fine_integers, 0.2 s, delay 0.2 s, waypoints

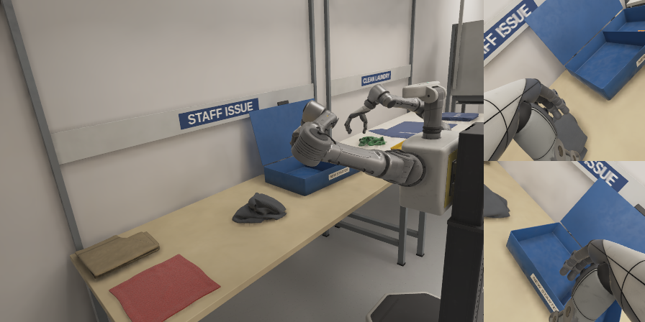R 508 -236 1133, 0 0 -100, 95 31 0, 60, tips 12 13 134, 25 89 136, 6 89 135, -11 89 131. L 510 235 1133, 0 0 -100, -95 31 0, 61, tips 12 -12 134, 25 -89 136, 7 -89 136, -11 -89 132. Base. Camera -381 1356 1549, 74 -61 -29, -66 -75 -11
50849,-23586,113259,-18511,-25381,-31,5981,1239,1284,13401,2483,8867,13555,644,8903,13511,-1115,8933,13120,50973,23521,113296,-18441,25410,52,6054,1234,-1245,13382,2531,-8907,13580,672,-8931,13565,-1116,-8940,13159,0,0,0

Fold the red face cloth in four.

50826,-23643,113270,-18519,-25392,-22,6024,1215,1337,13399,2489,8913,13553,648,8923,13506,-1118,8950,13117,50916,23558,113358,-18440,25410,31,6070,1222,-1268,13380,2533,-8891,13580,667,-8947,13566,-1118,-8923,13157,-1926,18438,1
